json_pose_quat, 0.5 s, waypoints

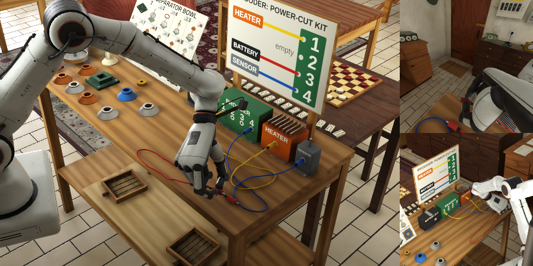R 600 -163 60, 24 -36 -90, -83 -56 0, 0, tips 24 52 154, 26 79 156, 9 64 87, -14 60 78, -31 60 71. Base. Camera 235 -1037 951, 27 76 -59, 94 -34 0
{"arm": {"position": [0.600, -0.163, 0.060], "rotation": [0.102, 0.860, -0.460, 0.197], "gripper": 0.000, "thumb": [0.024, 0.052, 0.154], "index": [0.026, 0.079, 0.156], "middle": [0.009, 0.064, 0.087], "ring": [-0.014, 0.060, 0.078], "little": [-0.031, 0.060, 0.071]}, "base": [0.000, 0.000, 0.000]}

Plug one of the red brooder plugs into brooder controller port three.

{"arm": {"position": [0.626, -0.107, 0.107], "rotation": [0.100, 0.920, -0.294, 0.238], "thumb": [0.028, 0.070, 0.144], "index": [0.030, 0.062, 0.146], "middle": [0.009, 0.065, 0.089], "ring": [-0.015, 0.062, 0.078]}}
